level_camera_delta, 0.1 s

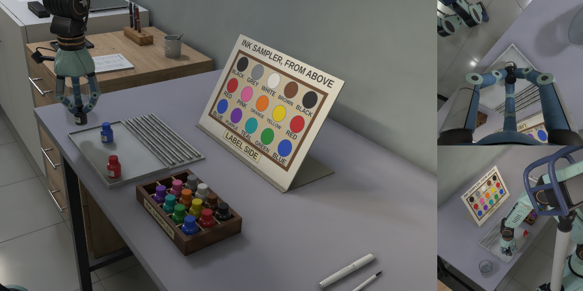R -312 500 1010, 0 100 0, 65 0 76, 15, tips 0 -15 146, 14 8 146, -13 7 146. Base. Camera 1343, 2 51 86, 100 -4 0

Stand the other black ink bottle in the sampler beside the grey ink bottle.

R523475484500500500486t500512494i485491491m515492491 B500500500
